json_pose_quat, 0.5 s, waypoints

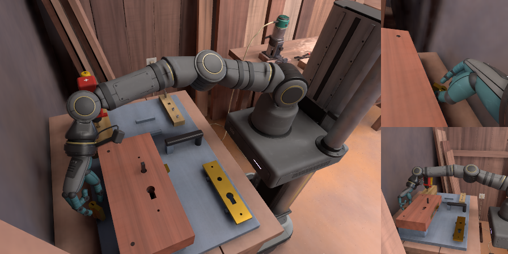R 649 122 918, -24 29 -93, 77 63 0, 11, tips 13 23 104, 13 57 106, 5 36 63. Base. Camera 590 432 1420, -33 -64 -69, -92 40 7
{"arm": {"position": [0.649, 0.122, 0.918], "rotation": [0.175, -0.421, -0.886, -0.081], "gripper": 0.011, "thumb": [0.013, 0.023, 0.104], "index": [0.013, 0.057, 0.106], "middle": [0.005, 0.036, 0.063]}, "base": [0.000, 0.000, 0.000]}

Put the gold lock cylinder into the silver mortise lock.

{"arm": {"position": [0.650, 0.122, 0.910], "gripper": 0.005, "thumb": [0.013, 0.027, 0.104], "index": [0.013, 0.053, 0.106]}}
